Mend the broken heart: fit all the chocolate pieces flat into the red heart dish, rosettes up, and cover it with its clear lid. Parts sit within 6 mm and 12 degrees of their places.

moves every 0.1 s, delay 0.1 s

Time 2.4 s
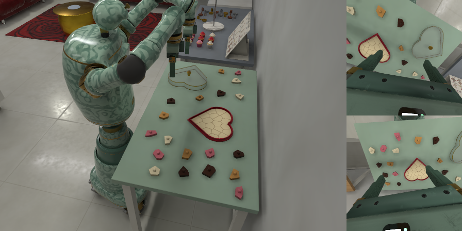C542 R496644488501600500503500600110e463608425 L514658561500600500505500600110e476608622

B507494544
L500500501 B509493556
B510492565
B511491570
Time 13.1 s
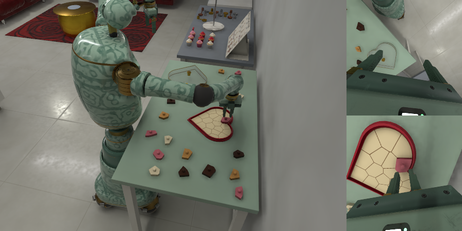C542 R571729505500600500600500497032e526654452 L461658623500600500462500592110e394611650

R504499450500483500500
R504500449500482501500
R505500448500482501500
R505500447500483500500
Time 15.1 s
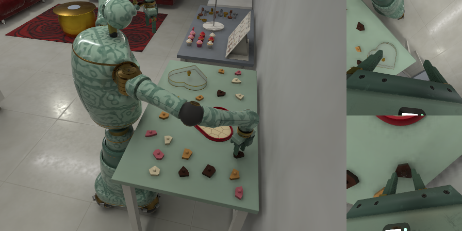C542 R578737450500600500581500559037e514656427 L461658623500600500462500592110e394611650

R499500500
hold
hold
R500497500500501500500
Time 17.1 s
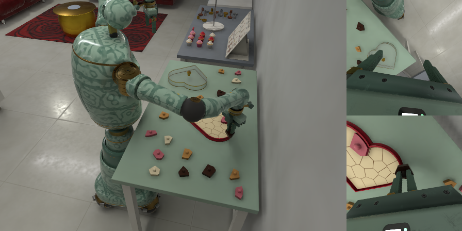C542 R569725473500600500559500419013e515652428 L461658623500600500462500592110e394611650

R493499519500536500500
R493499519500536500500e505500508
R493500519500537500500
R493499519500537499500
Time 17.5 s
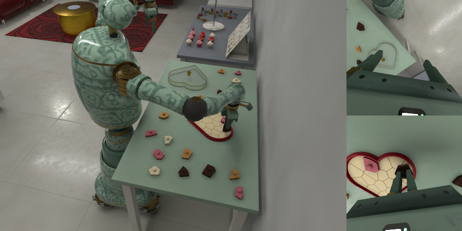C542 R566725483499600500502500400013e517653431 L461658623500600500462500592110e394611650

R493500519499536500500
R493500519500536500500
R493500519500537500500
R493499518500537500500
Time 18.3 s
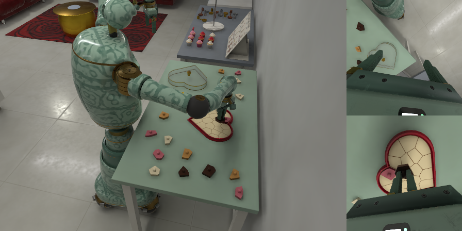C542 R560725499500600500412500453013e521658439 L461658623500600500462500592110e394611650

R495508512500523500500
R497514507500514499500
R498511503500507500500
hold
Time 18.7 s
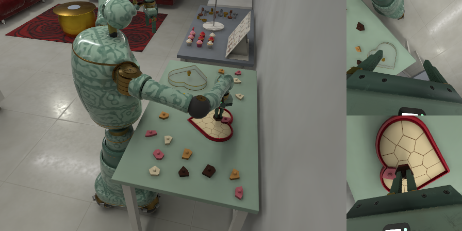C542 R558728505500600500401500487013e522661442 L461658623500600500462500592110e394611650

hold
hold
R499503499
R499507499
R499510499
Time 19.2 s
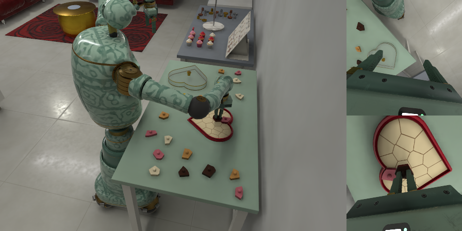C542 R558730505500600500401500489013e522662442 L461658623500600500462500592110e394611650

R500512500
R500512500500501499500
R501511500
R501507500
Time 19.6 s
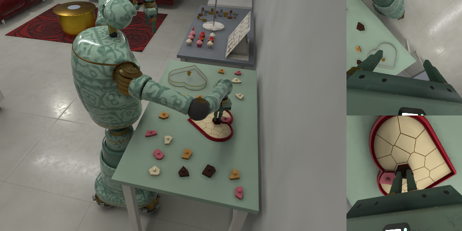C542 R558735505500600500401500489013e522664443 L461658623500600500462500592110e394611650

R500503500500500500511
R499501500
hold
hold
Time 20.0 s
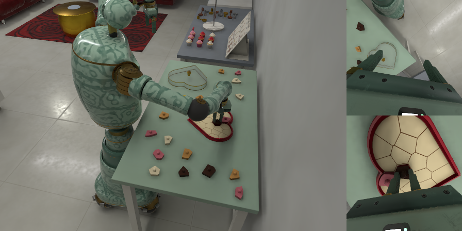C542 R558737505500600500401500490024e522666443 L461658623500600500462500592110e394611650

R500498500
R500489500
R500480499500499500500
R500480494500495500500
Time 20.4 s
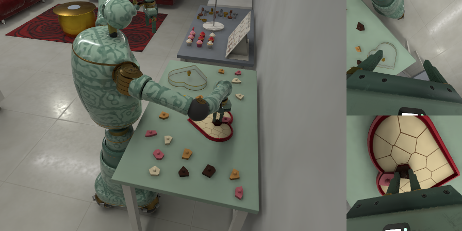C542 R558735505500600500401500490024e522665443 L461658623500600500462500592110e394611650

R501485486500490500514
R502492474500481501500e494488483
R503497462500473501500
R503499455500468500500
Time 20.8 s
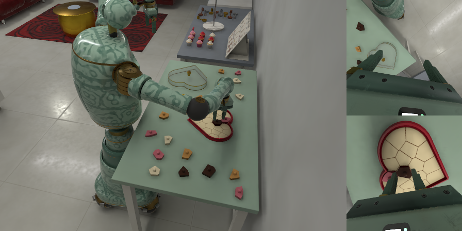C542 R558729499500600500404500474038e520660438 L461658623500600500462500592110e394611650

R504500453500465500500
R504500452500464500500
R504500452500464500500
R504499451500464500500
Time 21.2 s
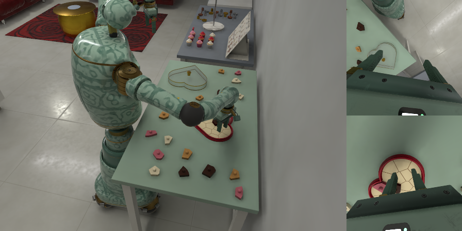C542 R561729479500600500428500430038e513657426 L461658623500600500462500592110e394611650

R504499452500464500500
R504500452500464500500
R504500452500464500500
R504499451500464500500
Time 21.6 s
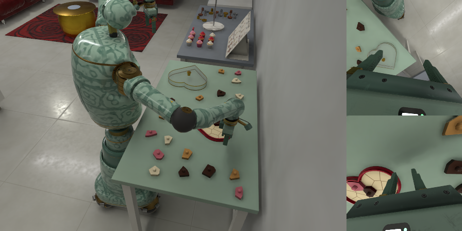C542 R563729458500600501474501403038e506655417 L461658623500600500462500592110e394611650

R504499452500464500500
R504500452500464500500
R504500452500464500500
R504499452500464500500
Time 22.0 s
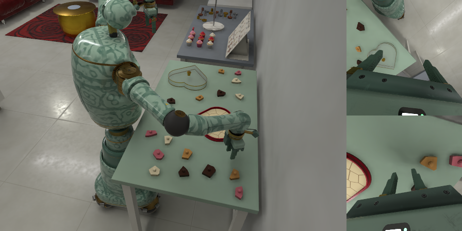C542 R565729437500600501528501404038e500654411 L461658623500600500462500592110e394611650

R504499452500463499500
R504499452500464499500
R504499452499464500500
R504499454499465500500
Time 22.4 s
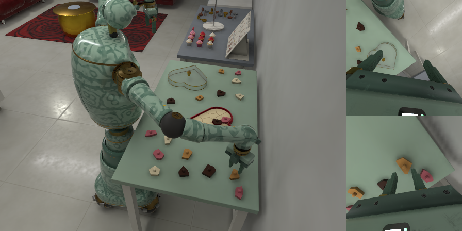C542 R567729416500600501573501432038e497654409 L461658623500600500462500592110e394611650

R504500459500468500500
R503501469500477500500
R502503481499486500500
R500502491499493499500
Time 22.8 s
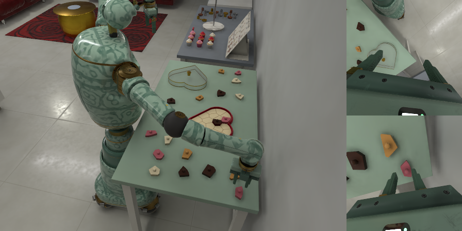C542 R569729399499600501595501470038e500656412 L461658623500600500462500592110e394611650

R500500498
hold
hold
hold
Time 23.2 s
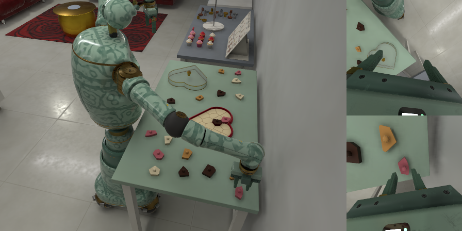C542 R569730397500600501597500476038e501656412 L461658623500600500462500592110e394611650

hold
hold
R500500501
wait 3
R500507501
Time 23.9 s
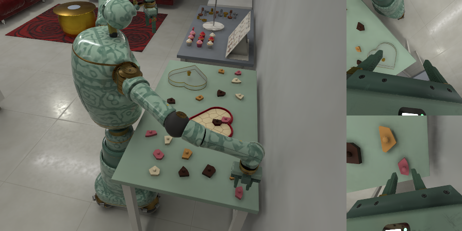C542 R569730397500600501597500476038e501656412 L461658623500600500462500592110e394611650

R500515502
R500518501
R500516500
R500510500e507500505
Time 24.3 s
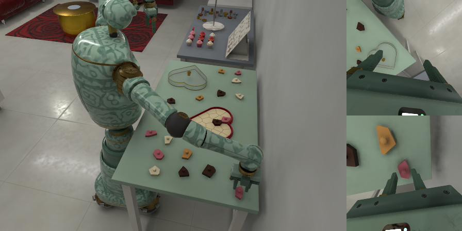C542 R570735398500600501597500476038e502658414 L461658623500600500462500592110e394611650

R500503500500500500462e504499503
hold
R499500499
hold
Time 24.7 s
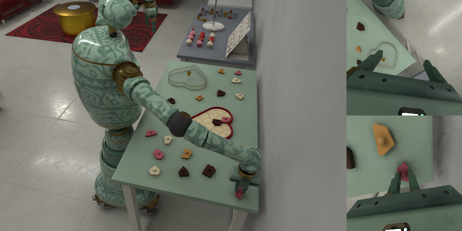C542 R570738398500600501597500476014e504659415 L461658623500600500462500592110e394611650

R499497501
R498485508500504500500
R496472517500510500500
R492469533500520500500
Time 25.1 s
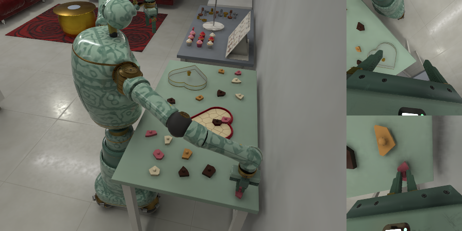C542 R569737398500600501597500475013e502657413 L461658623500600500462500592110e394611650

R489475547500529501500
R488486556501534501500
R488495560501536501500
R487499561501536500500
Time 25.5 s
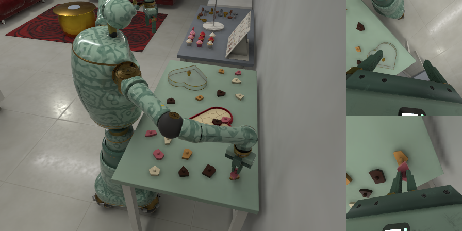C542 R565725417500600500579500439013e495653408 L461658623500600500462500592110e394611650

R487500561500537500500
R487500561500537501500
R487500562501537501500
R487500562501537500500e517499513
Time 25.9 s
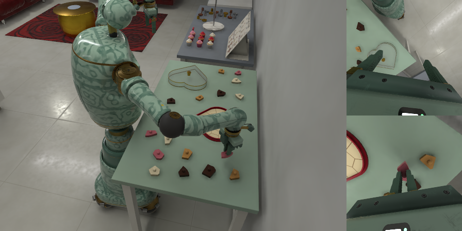C542 R560724442500600500536500407013e497653409 L461658623500600500462500592110e394611650

R487500560500537500500
R488500557500535500500
R488502552500532500500
R491508538500524500500
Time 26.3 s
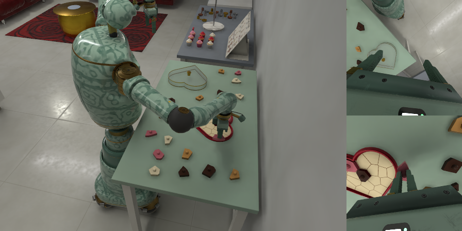C542 R554725468501600500483500401013e505653416 L461658623500600500462500592110e394611650

R495514524501515500500
R497511511501507500500
hold
hold
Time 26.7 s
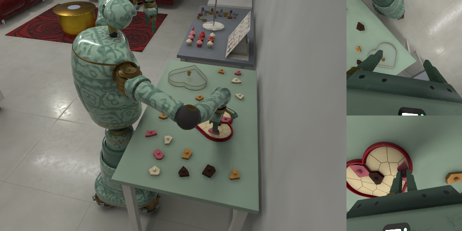C542 R551729480500600500459500409013e510656422 L461658623500600500462500592110e394611650

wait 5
R500500499
hold
hold
hold
R500503502500502500500
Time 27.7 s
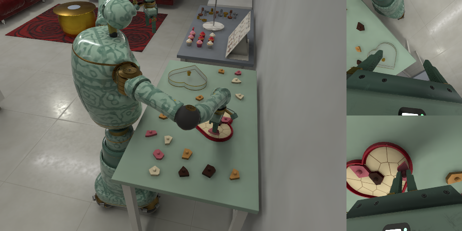C542 R551729480501600500459500409013e510656422 L461658623500600500462500592110e394611650

R501507503500504500500
R501511502
R500512500
R498512499
